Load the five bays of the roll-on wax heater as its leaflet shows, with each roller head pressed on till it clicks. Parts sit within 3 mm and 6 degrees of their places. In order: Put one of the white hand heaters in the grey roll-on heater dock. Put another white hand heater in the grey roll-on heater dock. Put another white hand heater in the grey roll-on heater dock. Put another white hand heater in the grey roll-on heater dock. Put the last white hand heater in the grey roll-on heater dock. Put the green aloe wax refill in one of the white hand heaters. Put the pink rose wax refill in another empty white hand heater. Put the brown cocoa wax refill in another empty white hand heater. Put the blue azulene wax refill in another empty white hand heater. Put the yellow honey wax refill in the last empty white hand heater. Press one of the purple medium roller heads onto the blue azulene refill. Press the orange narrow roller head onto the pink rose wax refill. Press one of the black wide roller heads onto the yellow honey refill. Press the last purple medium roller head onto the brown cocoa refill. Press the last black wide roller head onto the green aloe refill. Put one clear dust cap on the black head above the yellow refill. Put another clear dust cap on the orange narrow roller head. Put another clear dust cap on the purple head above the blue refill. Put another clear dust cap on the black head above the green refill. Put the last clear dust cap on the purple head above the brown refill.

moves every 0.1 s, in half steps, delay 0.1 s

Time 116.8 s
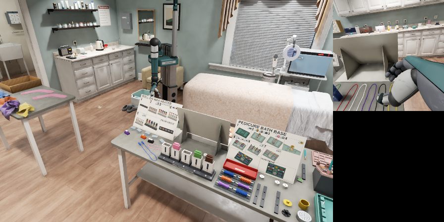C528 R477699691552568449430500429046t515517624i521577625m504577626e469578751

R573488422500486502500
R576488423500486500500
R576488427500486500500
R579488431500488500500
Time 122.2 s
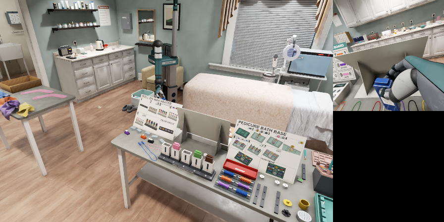C528 R484692671558556441429500430019t515529624i521563625m504564625e470580750

R417486572498516500500
R419488578500516500500
R423488579500516500500
R425488583498516500500
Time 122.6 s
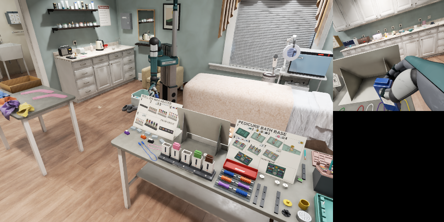C528 R467689686551556434421499438019t515529624i521563625m504564625e461575752

R430486586498518500500
R433486589500518500500
R437486593500518500500
R442486594498518500500
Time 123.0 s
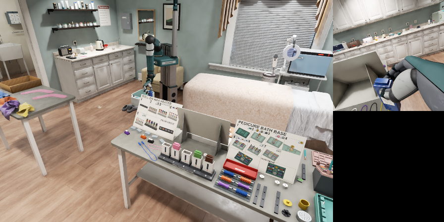C528 R452686703543555428414499448019t515529624i521563625m504564625e451572755

R446486597498518500500
R451486598500518500500
R457486599500518500500
R462488594498518500500
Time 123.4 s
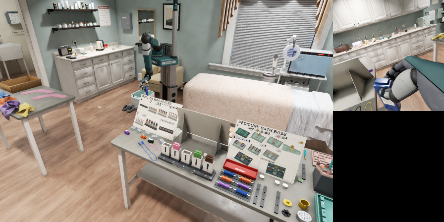C528 R441683723533555423409498460019t515529624i521563625m504564625e441571758

R473490574498514500500
R485494550500510500500
R492498524
R497500509
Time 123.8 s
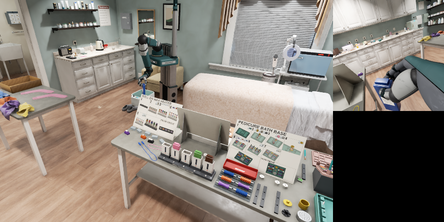C528 R435681737526555421405498468019t515529624i521563625m504564625e435573759

hold
hold
hold
B506500500
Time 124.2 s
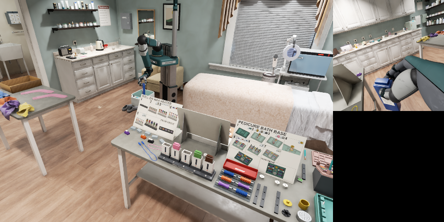C528 R435681737525555420405498468019t515529624i521563625m504564625e435574759

B517500500
B530500500
B540500500
B550500500
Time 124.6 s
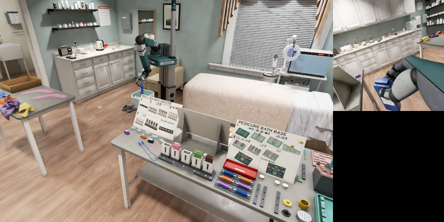C528 R426681731525555420405498468019t515529624i521563625m504564625e426574754

B558500500
B565500500
B567500500
B568500501
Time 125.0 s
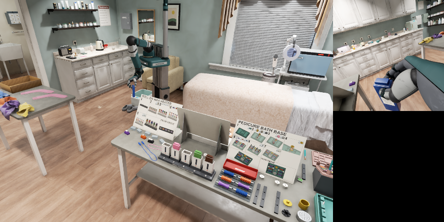C528 R404681718526555420405498468019t515529624i521563625m504564625e404574740

B566500501
B563500501
B557500500
B548500500
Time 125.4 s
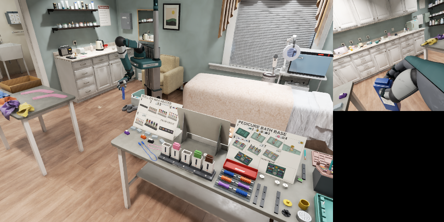C528 R382682704526555421405498468019t515529624i521563625m504564625e382574726

B538500500
B526500500
B514500500
B505500500
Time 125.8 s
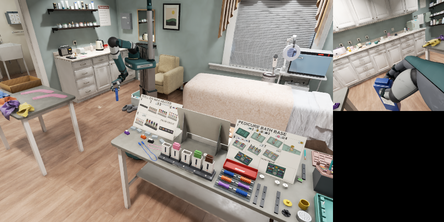C528 R372682697526555421405498468019t515529624i521563625m504564625e372574720

B503500502
B506500504
B510500506
B514500508
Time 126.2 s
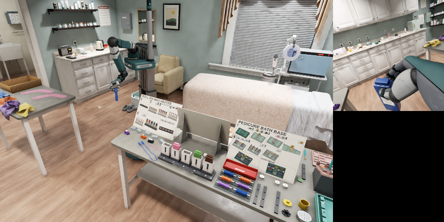C528 R371681696526555421406498467019t515529624i521563625m504564625e370574718

Rt503517495 B517500510
B521500511
B524500513
B527500515
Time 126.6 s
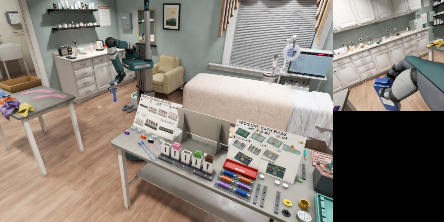C528 R367681690529555422407498464019t516529624i521563625m504563625e366574713

B531501517
B534501518
B537501519
B540501520
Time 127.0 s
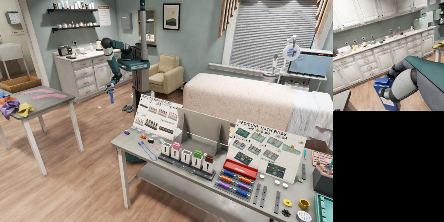C528 R362681680533555423409498459019t516529624i521563625m504563625e359574703

R500498500 B544501523
B546501524
B549501525
B552501527
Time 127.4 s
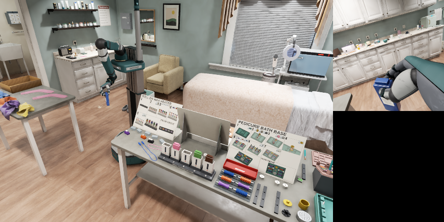C528 R354681666538555426412498453019t516529624i521563625m504563625e351573688

B555501529
B557502531
B559502532
B561502532
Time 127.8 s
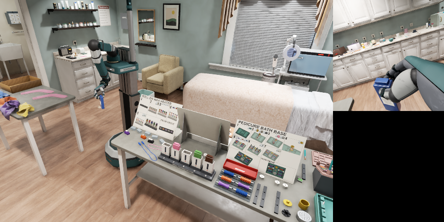C528 R347681648545555429416498445019t516529624i521563625m504563625e342573670

R502500500 B564502533
B566502535
B568502535
B570502537
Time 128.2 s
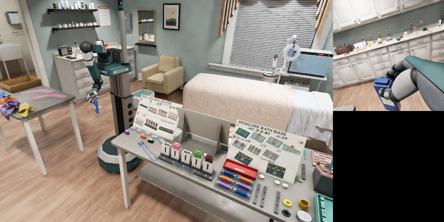C528 R341681626552555434422498437019t516529624i521563625m504563625e333573647

B571503538
B573503539
B574503538
B576503538
